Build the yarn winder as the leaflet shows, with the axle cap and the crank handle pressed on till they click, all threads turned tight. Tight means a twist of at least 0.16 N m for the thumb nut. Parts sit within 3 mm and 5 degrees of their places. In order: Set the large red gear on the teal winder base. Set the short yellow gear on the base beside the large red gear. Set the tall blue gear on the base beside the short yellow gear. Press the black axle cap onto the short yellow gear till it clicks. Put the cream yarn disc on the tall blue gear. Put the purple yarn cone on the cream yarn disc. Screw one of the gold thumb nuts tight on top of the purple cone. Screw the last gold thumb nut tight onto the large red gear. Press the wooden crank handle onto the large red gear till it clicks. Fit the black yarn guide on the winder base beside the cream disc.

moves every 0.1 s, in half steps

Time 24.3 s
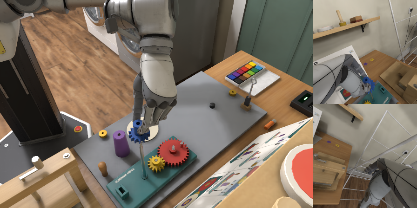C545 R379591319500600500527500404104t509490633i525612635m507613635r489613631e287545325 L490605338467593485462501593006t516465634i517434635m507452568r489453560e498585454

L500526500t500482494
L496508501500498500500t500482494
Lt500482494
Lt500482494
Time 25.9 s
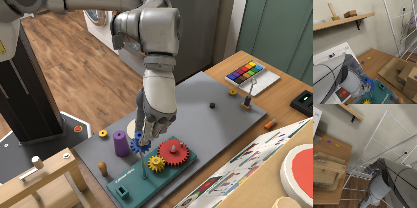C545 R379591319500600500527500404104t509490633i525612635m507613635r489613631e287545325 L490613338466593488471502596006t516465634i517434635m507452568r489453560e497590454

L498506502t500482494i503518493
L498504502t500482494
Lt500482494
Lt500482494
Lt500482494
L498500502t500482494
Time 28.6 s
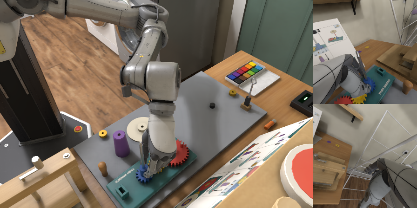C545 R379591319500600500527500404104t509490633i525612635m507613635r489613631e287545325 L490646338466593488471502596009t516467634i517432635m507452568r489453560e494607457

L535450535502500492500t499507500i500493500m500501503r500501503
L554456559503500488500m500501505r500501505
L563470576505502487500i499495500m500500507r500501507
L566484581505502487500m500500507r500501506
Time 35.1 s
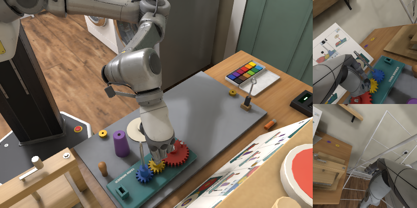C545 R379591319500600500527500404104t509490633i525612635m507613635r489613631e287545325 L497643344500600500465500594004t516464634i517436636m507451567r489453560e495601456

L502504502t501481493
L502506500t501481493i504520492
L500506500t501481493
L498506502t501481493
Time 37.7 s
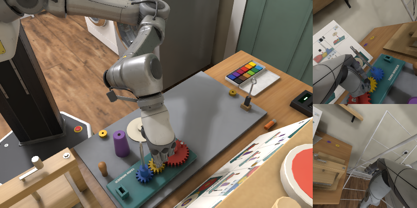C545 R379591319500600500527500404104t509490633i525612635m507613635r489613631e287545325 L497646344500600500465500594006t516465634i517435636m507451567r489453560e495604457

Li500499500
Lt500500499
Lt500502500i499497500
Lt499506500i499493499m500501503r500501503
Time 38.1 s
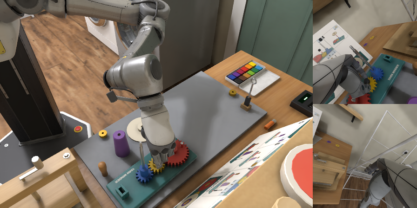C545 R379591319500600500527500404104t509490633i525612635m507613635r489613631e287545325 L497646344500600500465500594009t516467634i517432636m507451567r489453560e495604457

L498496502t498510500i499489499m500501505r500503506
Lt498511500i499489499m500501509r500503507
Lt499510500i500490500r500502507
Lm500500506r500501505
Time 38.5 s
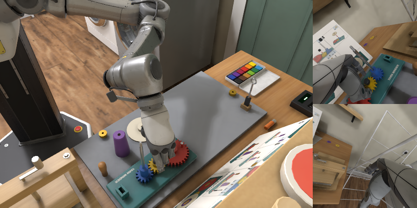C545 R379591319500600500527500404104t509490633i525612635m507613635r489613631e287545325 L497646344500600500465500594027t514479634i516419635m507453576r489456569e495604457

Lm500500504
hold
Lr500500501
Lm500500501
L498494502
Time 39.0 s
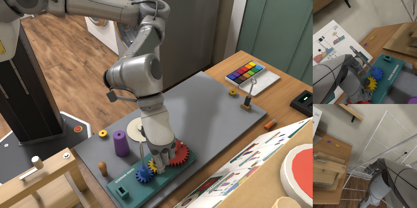C545 R379591319500600500527500404104t509490633i525612635m507613635r489613631e287545325 L497646344500600500465500594030t513481634i517417635m507453580r489457571e495603457

L499476504500502502500
L497460512497504505500
L487462546495510513500
L479476583495516521500
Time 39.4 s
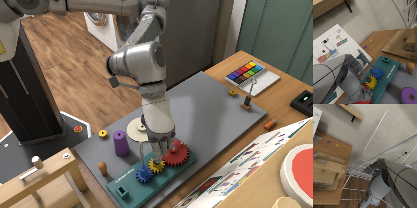C545 R379591319500600500527500404104t509490633i525612635m507613635r489613631e287545325 L496641348495600498469500595030t513481634i517417635m507453580r489457571e496598462

L472490604495518523500
L470506606495518523500e480472606
L470520604496518526500
L476530597496516526500
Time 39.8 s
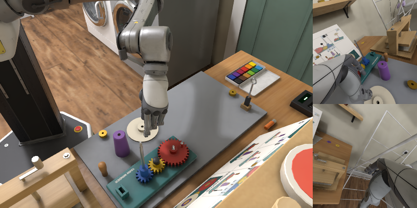C545 R379591319500600500527500404104t509490633i525612635m507613635r489613631e286545325 L489642372476597495483501599030t513481634i517417635m507453580r489457571e491591486

L482534572499514522500
L488532544500512516500
L493520521500508510500
hold
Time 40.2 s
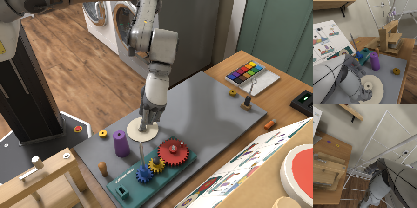C545 R379591319500600500527500404104t509490633i525612635m507613635r489613631e287545325 L486648380466594496490501599030t513481634i517417635m507453580r489457571e487596494

hold
hold
L500518502502500498500t501497500i500503500
L502538502t501496500i500504500
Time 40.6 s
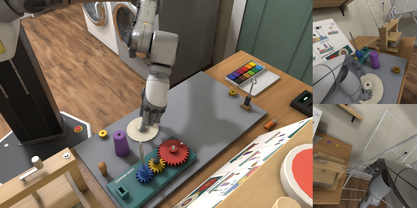C545 R379591319500600500527500404104t509490633i525612635m507613635r489613631e287545325 L486651381466594497490500600028t514480634i517419635m507453580r489457571e487596494

L499536504502500500500i500504500
L499520504t501497500i500504500
L498506502t500497500i499504500
hold
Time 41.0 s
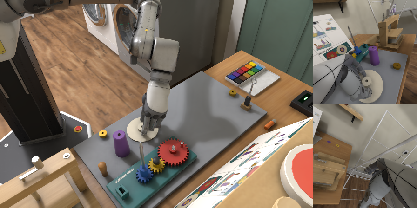C545 R379591319500600500527500404104t509490633i525612635m507613635r489613631e287545325 L487655381466594498490499599022t514476634i516423635m507453580r489457571e487599494

Lt501497500i500504500
Lt500497500i500504500
Li500504500
Lt501497500i500504500
Li500504500
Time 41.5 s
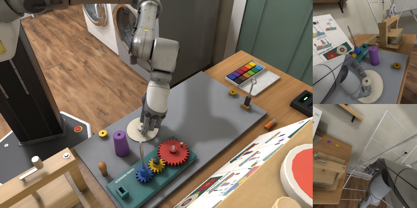C545 R379591319500600500527500404104t509490633i525612635m507613635r489613631e287545325 L487655381466594498490499599016t515473634i516427635m507453580r489457571e487599494

Lt500497500i500505500
Lt500497501i500502500
Lt500501500
Lt500494499i501508498m500500499r500500499
Lt501486496i502516495m500500496r500500497
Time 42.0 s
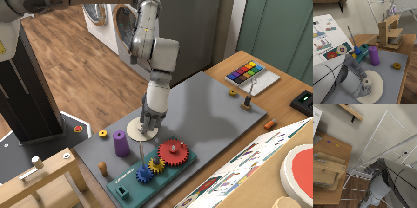C545 R379591319500600500527500404104t509490633i525612635m507613635r489613631e287545325 L487655381466594498490499599014t515471634i517430636m507453580r489457571e487599494

Lt502481494i503520493
Lt501481494m500500497r500500497
Lt501480495i503519494m500500497r500500497
Lt501481495m500500497r500500497
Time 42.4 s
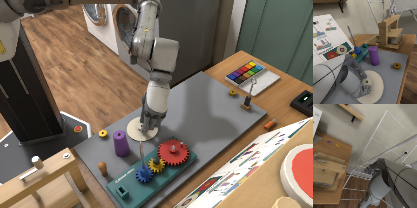C545 R379591319500600500527500404104t509490633i525612635m507613635r489613631e287545325 L486655381466594498490499599012t515470634i516432635m507453576r489457567e487599494

Lt501481495m500500497r500500497
L498496502t501481494m500500497r500499497
L498478502t501481494m500500497r500499497
L498454500502500500500t501481494m500500497r500499497
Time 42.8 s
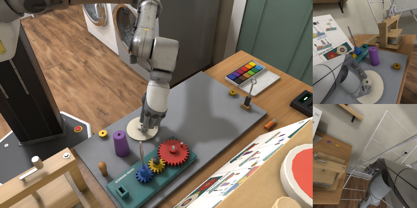C545 R379591319500600500527500404104t509490633i525612635m507613635r489613631e287545325 L487653381466594497490499599011t515470634i516432635m507453572r489456563e487598494

L499426494t501481494m500500497r500499498
L499406485t500489497i502511496m500499497r500499498
L500398473t499492498r500499499
L500404463t498510504i498489504m500501511r500502510
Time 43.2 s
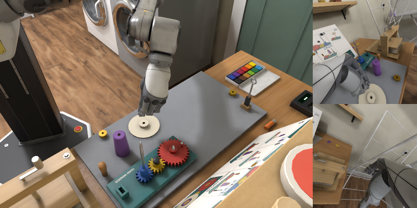C545 R379591319500600500527500404104t509490633i525612635m507613635r489613631e287545325 L487635377466594498490498599000t518457631i519445632m507452568r489455561e489589491

L500440473t498507503i498493504
L498478489t499503503i499495503
Lt500498501i500502501
Lt501495500i501505500
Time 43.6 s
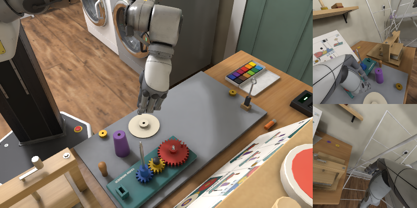C545 R379591319500600500527500404104t509490633i525612635m507613635r489613631e287545325 L487628374466594499490498599000t516462635i517439636m507453580r489457571e491585487

L497498503t501494500i501505500
Lt501495500i501505500
Lt500499500i500501500
L497498503t499505500i499494500
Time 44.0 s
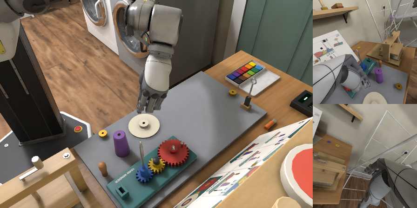C545 R379591319500600500527500404104t509490633i525612635m507613635r489613631e287545325 L487628374466594498490498599000t517458635i518443636m507453580r489457571e491586487

L498500510t499508500i498489500
L498510516t498511500i498487500
L498522520498500500500t498511500i499488500
L498528520t498511500i499489500
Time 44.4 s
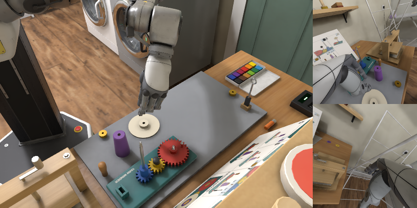C545 R379591319500600500527500404104t509490633i525612635m507613635r489613631e287545325 L487630376466594498490499599011t515469635i516430636m507453580r489457571e490588490

L499530520t498511500i500489500
L498530518t499509500i500491500
L498530518
L498530518
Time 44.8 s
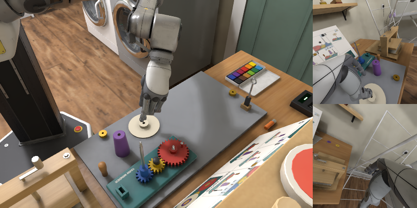C545 R379591319500600500527500404104t509490633i525612635m507613635r489613631e287545325 L487636380466594498490499599027t514479635i516419636m507453580r489457571e488593493

L498530518498500500500
L498530516
L499532514
L497528512
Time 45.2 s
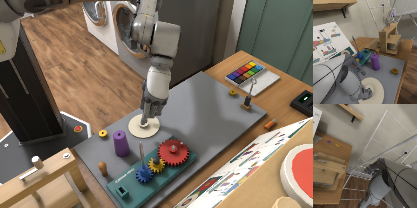C545 R379591319500600500527500404104t509490633i525612635m507613635r489613631e287545325 L487644383466594497490500600029t513480635i516418636m507453580r489457571e486597496

L498520508
L497510505
hold
L498498502
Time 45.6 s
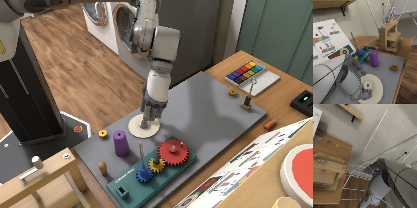C545 R379591319500600500527500404104t509490633i525612635m507613635r489613631e287545325 L487648384466594497490500600029t513480635i516418636m507453580r489457571e485598497

hold
Lt501496500i500502500
L500512502498500498500t501493500i500506500
L500534500t501492500i500507500
L500536500t501494500i500507500
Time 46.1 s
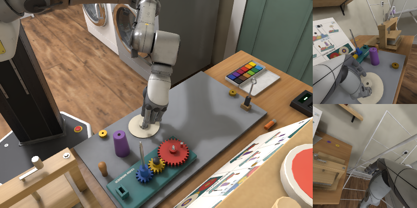C545 R379591319500600500527500404104t509490633i525612635m507613635r489613631e287545325 L487653384466594496490500600019t515473635i516424636m507453580r489457571e485600497

L500524502t501495500i500507500
L500510502t501495500i500507500
L498502502t501495500i500507500
Lt500497499i500504499
Lt501490497i502511497m500500499r500499499
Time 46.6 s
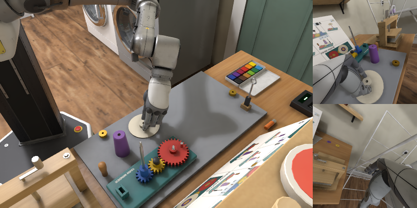C545 R379591319500600500527500404104t509490633i525612635m507613635r489613631e287545325 L488655384467594496490500600013t515470635i516429636m507453580r489457571e484602497

Lt502483495i503518494m500500496r500500497
Lt502479494i503521493r500500497
Lt502480494m500500496r500500497
Lt502479494i503521493m500500497r500500497
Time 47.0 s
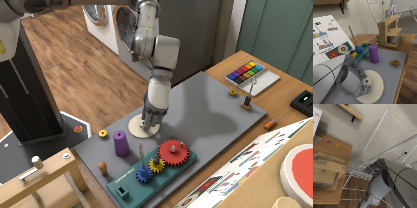C545 R379591319500600500527500404104t509490633i525612635m507613635r489613631e287545325 L488655384467594496490500600011t515469634i516431636m507453575r489456567e484602497

Lt502479494m500500497r500500497
L498482500t502479494m500500497r500500497
L498460500t502479494m500500497r500499497e507478497
L499430494t502479493m500500497r500499497e512462494
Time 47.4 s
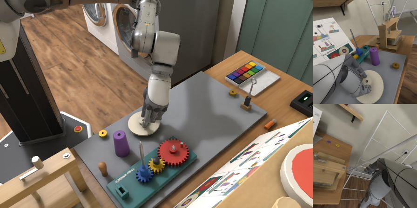C545 R379591319500600500527500404104t509490633i525612635m507613635r489613631e287545325 L488650384467594496490501599011t515469634i516431636m507453572r489456563e485600497

L499406485t501483495i503517495m500500497r500499497
L498398473t501483495m500499497r500499498
L498400463t501482495i503519494
L499404449t501481494r500498499
